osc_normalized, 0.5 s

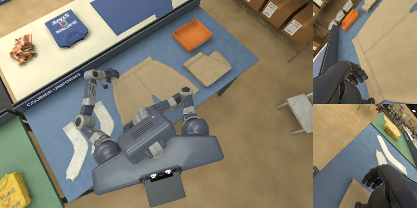R 219 114 850, 5 2 -100, -36 93 0, 45, tips 15 17 124, 21 77 125, 4 77 125, -12 78 122, -28 80 109. L 650 173 859, 11 5 -99, -40 92 0, 45, tips 15 -17 124, 21 -77 125, 4 -77 125, -12 -78 122, -28 -80 109. Base. Camera -24 0 2016, 33 -7 -94, -26 -97 -1

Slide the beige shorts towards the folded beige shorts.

[-0.007, 0.008, -0.057, 0.000, 0.000, 0.006, 0.06, 0.000, 0.000, 0.000, 0.000, 0.000, 0.000, 0.000, 0.000, 0.000, 0.000, 0.000, 0.000, 0.000, 0.000, 0.000, 0.034, -0.018, -0.110, 0.009, -0.017, -0.043, 0.06, 0.000, 0.000, 0.000, 0.000, 0.000, 0.000, 0.000, 0.000, 0.000, 0.000, 0.000, 0.000, 0.000, 0.000, 0.000, 0.000, 0.000, 0.000]
